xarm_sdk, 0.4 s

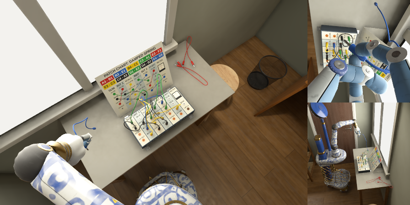R 482 116 359, 24 -17 -96, 92 -29 28, 15, tips 0 28 102, 9 -2 142, -10 -1 142. Base. Camera 265 -19 995, 30 -22 -93, -58 -82 1
arm.set_servo_cartesian([482.3, 116.2, 358.7, 163.8, 4.9, 71.2])
arm.set_gripper_position(92)
arm.move_thumb(0.0, 28.1, 102.1)
arm.move_index(9.1, -1.9, 142.0)
arm.move_middle(-9.7, -1.0, 142.1)
base.move(0.0, 0.0, 0.0)

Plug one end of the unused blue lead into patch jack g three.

arm.set_servo_cartesian([460.7, 94.5, 463.2, 142.0, 2.4, 67.9])
arm.set_gripper_position(121)
arm.move_thumb(0.0, 28.5, 101.8)
arm.move_index(-13.4, -2.0, 129.2)
arm.move_middle(13.4, -2.7, 127.9)
base.move(0.0, -0.1, 0.0)
